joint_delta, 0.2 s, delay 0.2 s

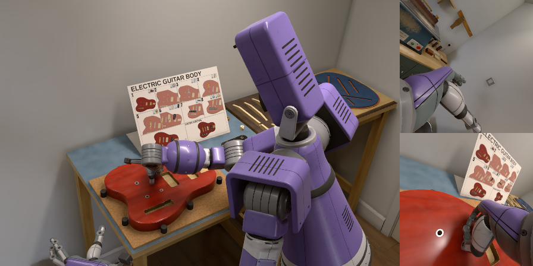R joints 61 -1 -43 66 -10 -107 98, 557 -84 52, 1 1 -100, 39 -92 0, 4, tips 14 32 107, 18 59 108, 7 44 63, -10 42 56. L joints 6 27 49 115 83 -51 55, 429 432 309, 72 -69 1, -69 -71 12, 96, tips 15 12 123, 21 -106 124, 4 -106 125, -13 -107 122. Torso joints 488. Base. Camera -164 978 1181, 37 -73 -58, -88 -48 5

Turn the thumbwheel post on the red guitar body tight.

R532480493437519488551496t504505497i501495497m500500501r500500500 L502501498497500500499500 B500500500
